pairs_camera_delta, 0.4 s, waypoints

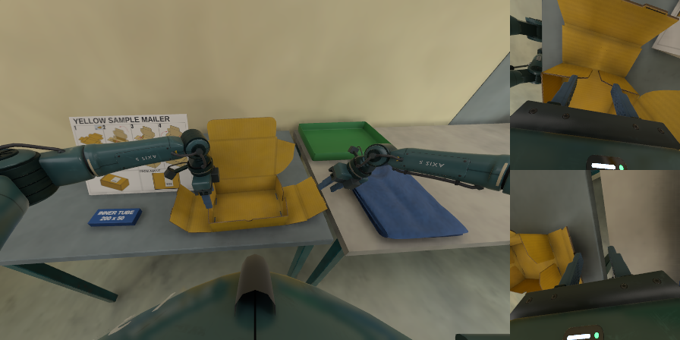R 269 64 630, -37 51 78, 93 19 32, 47. L -153 88 573, 0 74 67, -13 -66 74, 63. Base. Head 0 43. Camera 543, 0 -73 -68

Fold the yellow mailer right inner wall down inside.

R: position x=-44 y=+18 z=+9 rotation rx=-0.5 ry=-1.3 rz=+1.9 grip=+9 | L: position x=+0 y=+1 z=+1 rotation rx=-0.1 ry=+0.0 rz=+0.0 grip=-1
